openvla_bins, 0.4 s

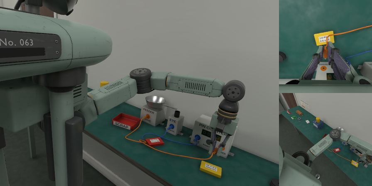R 300 223 669, -12 94 31, -79 -28 55, 12. Base. Camera 472, 11 -95 -31

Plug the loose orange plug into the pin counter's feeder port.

150 142 161 128 130 129 1 128 128 128
